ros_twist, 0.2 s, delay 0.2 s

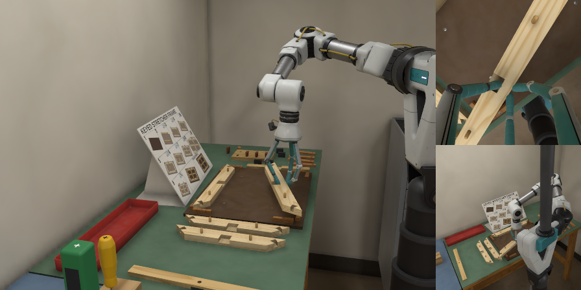R 376 -164 88, 4 0 -100, -99 -15 -4, 17, tips 0 -20 199, 9 9 198, -9 9 198. Base. Camera 446 1044 556, 11 -96 -27, -99 -11 -2

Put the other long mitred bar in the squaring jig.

twist: {linear: {x: -0.077, y: -0.121, z: -0.027}, angular: {x: 0.00, y: -0.02, z: -0.43}}
gripper: {position: 0.002}
thumb: {thumb_x: 0.000, thumb_y: 0.000, thumb_z: 0.000}
index: {index_x: 0.000, index_y: 0.000, index_z: 0.000}
middle: {middle_x: 0.000, middle_y: 0.000, middle_z: 0.000}
cmd_vel: {linear: {x: 0.000, y: 0.000}, angular: {z: 0.00}}
